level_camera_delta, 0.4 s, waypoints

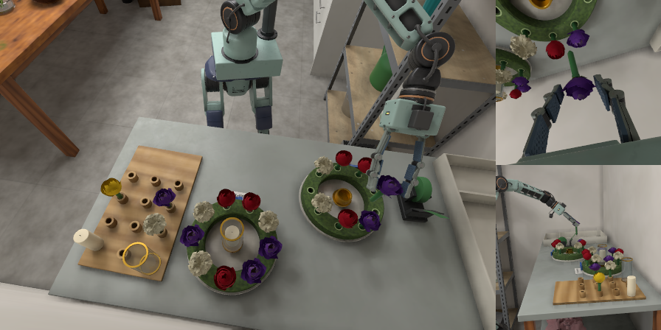R 340 478 253, -15 68 -72, 98 1 -20, 61. Base. Camera 716, 4 85 53, 100 -4 0

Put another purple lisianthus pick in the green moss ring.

R553537509499505499499 B500500500
